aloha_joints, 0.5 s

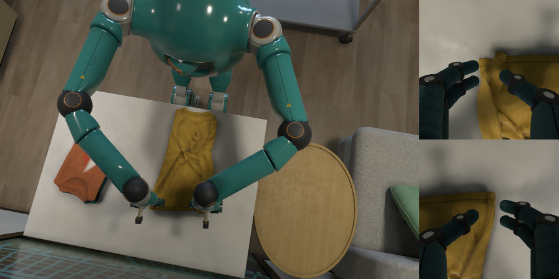R joints 116 38 -90 66 -86 74 -43, 644 -64 86, 17 0 -99, 11 -99 2, 27, tips 0 -22 145, 12 22 146, -12 22 146. L joints 112 51 -86 80 -90 76 -30, 622 139 90, 17 1 -99, 11 -99 1, 26, tips 0 22 145, 12 -21 147, -12 -21 147. Torso joints 406. Base. Camera 605 156 1179, -20 -4 -98, -17 99 -1
[1.959, 0.894, -1.505, 1.398, -1.565, 1.319, -0.515, 0.21, 0.000, 0.022, 0.145, 0.012, -0.021, 0.147, -0.012, -0.021, 0.147, 2.027, 0.663, -1.576, 1.156, -1.494, 1.284, -0.751, 0.21, 0.000, -0.022, 0.145, 0.012, 0.022, 0.146, -0.012, 0.022, 0.146, 0.406, 0.000, 0.000, 0.000]

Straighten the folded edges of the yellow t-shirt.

[1.921, 0.802, -1.511, 1.263, -1.563, 1.302, -0.667, 0.21, 0.000, 0.022, 0.146, 0.012, -0.022, 0.146, -0.012, -0.021, 0.147, 1.986, 0.534, -1.585, 0.903, -1.455, 1.349, -0.860, 0.23, 0.000, -0.024, 0.145, 0.012, 0.022, 0.146, -0.012, 0.022, 0.146, 0.406, 0.000, 0.000, 0.000]
